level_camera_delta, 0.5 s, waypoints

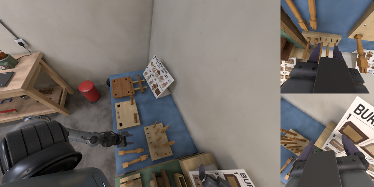R 351 609 -75, 45 80 39, 81 -18 -56, 94. L -72 818 113, 61 79 12, -16 -2 99, 44. Base. Head 46 57. Camera 977, 0 84 54, 100 0 0

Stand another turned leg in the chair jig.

R500500500 L547568437488504571500 E500500
